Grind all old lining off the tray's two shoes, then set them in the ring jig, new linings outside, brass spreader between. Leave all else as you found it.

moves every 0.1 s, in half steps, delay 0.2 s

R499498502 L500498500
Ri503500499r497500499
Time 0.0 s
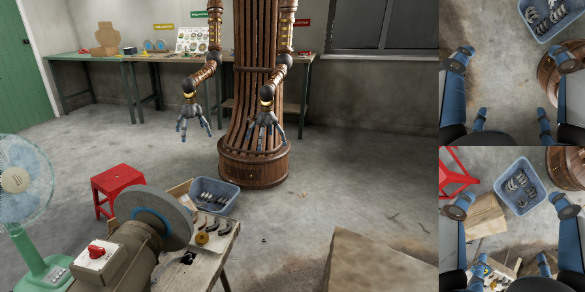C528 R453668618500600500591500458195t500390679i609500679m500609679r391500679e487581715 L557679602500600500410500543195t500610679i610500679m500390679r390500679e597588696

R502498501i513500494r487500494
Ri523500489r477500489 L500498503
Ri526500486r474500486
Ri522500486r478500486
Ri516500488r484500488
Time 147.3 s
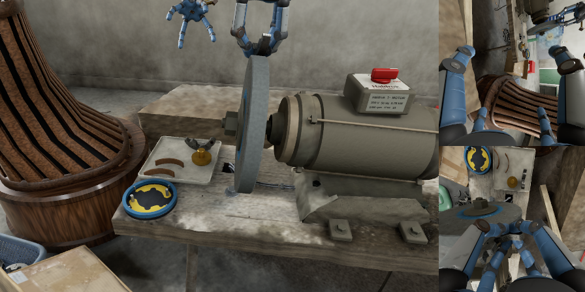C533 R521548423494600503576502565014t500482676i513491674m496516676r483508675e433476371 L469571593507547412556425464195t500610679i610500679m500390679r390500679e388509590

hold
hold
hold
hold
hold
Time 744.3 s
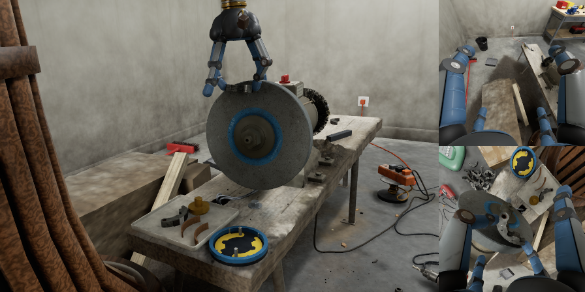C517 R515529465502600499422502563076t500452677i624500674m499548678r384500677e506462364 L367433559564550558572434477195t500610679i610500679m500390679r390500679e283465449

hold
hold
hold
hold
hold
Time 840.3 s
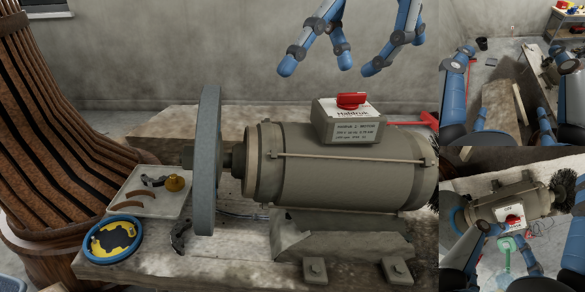C532 R553532358500600500545500411021t500479679i646500657m500520678r354500657e454457329 L503447544580550467510434426195t500610679i610500679m500390679r390500679e367479572

hold
hold
hold
hold
hold
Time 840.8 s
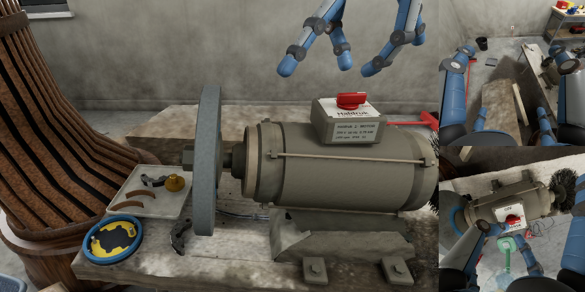C532 R553532358500600500545500411021t500479679i646500657m500520678r354500657e454457329 L503447544580550467510434426195t500610679i610500679m500390679r390500679e367479572

hold
R500500500
hold
hold
R501502504
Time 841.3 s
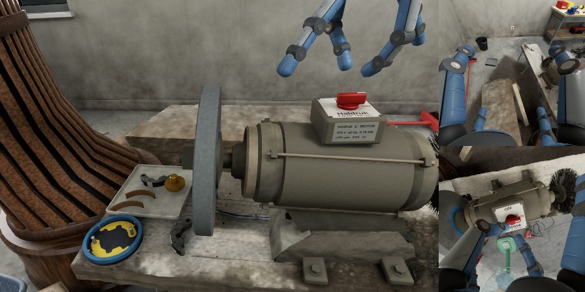C532 R553532358501600500545500411021t500479679i646500657m500520678r354500657e454457329 L503447544580550467510434426195t500610679i610500679m500390679r390500679e367479572

hold
hold
hold
hold
hold
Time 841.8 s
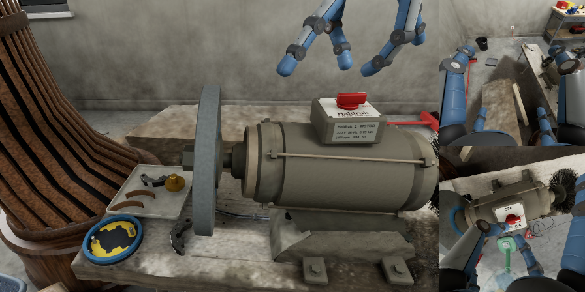C532 R553532358500600500545500411021t500479679i646500657m500520678r354500657e454457329 L503447544580550467510434426195t500610679i610500679m500390679r390500679e367479572

hold
R500520503498500501500
R501538504
R501546504
R501542502
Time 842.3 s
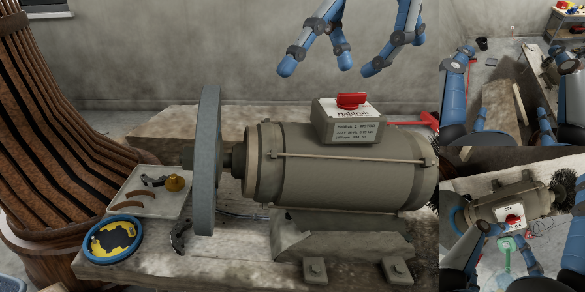C532 R553535358500600500545500411021t500479679i646500657m500521678r354500657e454458330 L503446544580550467510434426195t500610679i610500679m500390679r390500679e367479572

R500542503
R501540504
R501526504
R501510502
hold
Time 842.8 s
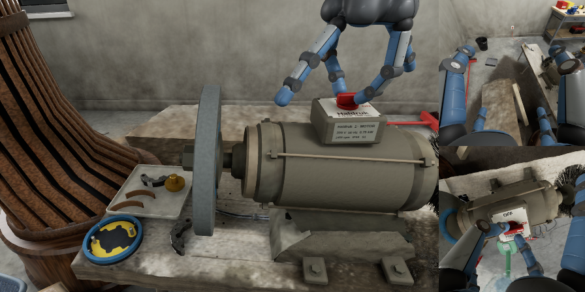C532 R553545359500600500545500411021t500479679i646500657m500521678r354500657e454460333 L503447544580550467510434426195t500610679i610500679m500390679r390500679e367479572

hold
hold
R501500502500470500500
R502500499500438500500
R502500499500424500500
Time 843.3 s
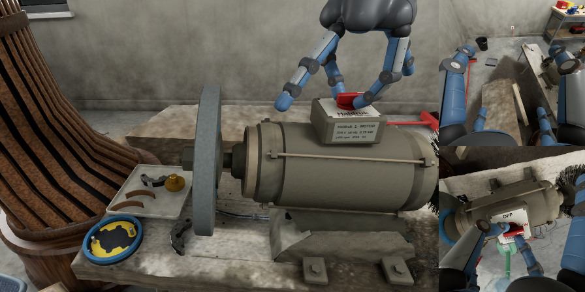C532 R553546358500600500548500412021t500479679i646500657m500521678r354500657e454459332 L503447544580550467510434426195t500610679i610500679m500390679r390500679e367479572

R500502500498424501500t500501499
R499502498498424501500t500502499
R499502496500424500500
R499502496500424500500m503499500e498494491
R500502497498424501500t500503499e496500498
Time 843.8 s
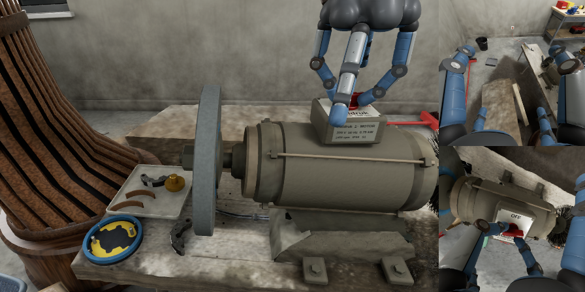C532 R553546359500600500593500464024t500478680i646500657m498522679r354500657e457452327 L503447544580550467510434426195t500610679i610500679m500390679r390500679e367479572

R501502502498424501500m500499500
R503500500500426500500t500502499e497500497
R503502500500426500500
R501502502500426500500t500502498e496502498
R501494502498434501500e493506501
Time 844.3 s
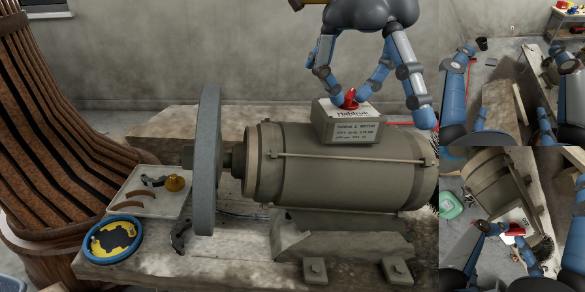C532 R553546358500600500594500534022t500479679i646500657m500521679r354500657e457451327 L503447544580550467510434426195t500610679i610500679m500390679r390500679e367479572

R500484503498448501500t500499500
R501464502500470500500t500499501e492492488
R501452502500490500500e486506496
R500468503e487512500
Re493508501
